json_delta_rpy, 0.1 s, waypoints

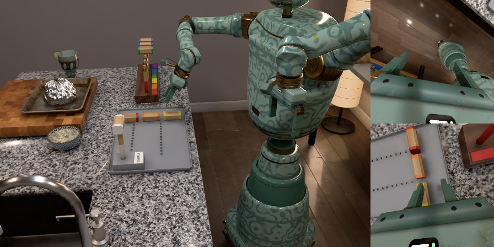R 465 -218 91, 48 -15 -87, -28 -96 1, 42. L 297 402 273, 0 0 -100, 0 -100 0, 110. Base. Camera 869 1189 837, -28 -81 -52, -94 34 -2

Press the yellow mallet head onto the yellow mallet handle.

{"right": {"position": {"x": -7.9, "y": 43.2, "z": -22.0}, "rotation": {"roll": 0.5, "pitch": 0.6, "yaw": 0.3}}, "left": {"position": {"x": -0.4, "y": -0.6, "z": -0.8}, "rotation": {"roll": -0.1, "pitch": -0.2, "yaw": 0.0}}, "base": {"forward": -0.3, "left": -0.6, "turn_left": 0.0}}
